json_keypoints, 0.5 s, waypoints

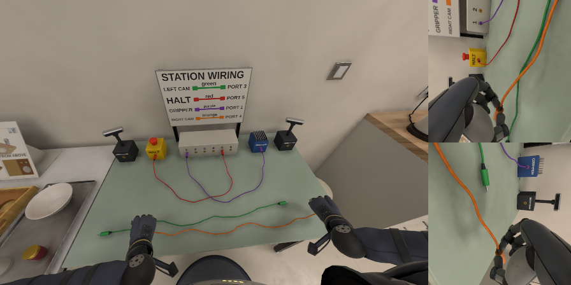R 304 -469 51, 13 -70 -70, 97 25 -7, 3, tips 18 33 106, 18 58 108, 7 45 63, -10 43 56, -22 42 51. L 293 258 53, 17 64 -75, -97 24 -2, 3, tips 18 -34 106, 18 -59 108, 7 -45 62, -10 -43 56, -22 -41 51. Base. Camera 130 -6 662, 70 -6 -71, -8 -100 0
{"right": {"points": [288.4, -385.5, 135.9, 293.0, -472.2, 52.2, 315.4, -466.4, 50.7], "thumb": [17.9, 33.4, 106.5], "index": [18.5, 58.0, 107.7], "middle": [6.6, 45.2, 62.6], "ring": [-9.8, 42.6, 55.9], "little": [-21.9, 41.9, 51.0]}, "left": {"points": [272.4, 180.7, 142.2, 281.7, 260.5, 52.4, 303.9, 255.1, 52.8], "thumb": [17.6, -33.8, 106.1], "index": [18.3, -58.7, 107.5], "middle": [6.5, -44.7, 62.4], "ring": [-10.0, -42.6, 55.8], "little": [-22.0, -41.4, 50.6]}, "base": [0.0, 0.0, 0.000]}

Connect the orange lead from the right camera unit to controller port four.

{"right": {"points": [346.2, -395.0, 134.6, 374.3, -482.1, 56.3, 391.1, -471.2, 52.9], "thumb": [18.7, 41.4, 102.5], "index": [20.4, 49.0, 102.8], "middle": [6.6, 44.4, 63.2], "ring": [-9.8, 42.9, 55.6], "little": [-21.4, 41.5, 51.4]}, "left": {"points": [329.1, 107.2, 145.3, 365.7, 176.8, 54.1, 382.6, 166.1, 54.9], "thumb": [18.4, -40.8, 102.0], "index": [20.3, -51.7, 103.5], "middle": [6.5, -44.7, 63.1], "ring": [-10.2, -42.4, 56.0], "little": [-21.6, -41.5, 50.3]}, "base": [0.2, 0.0, 0.000]}
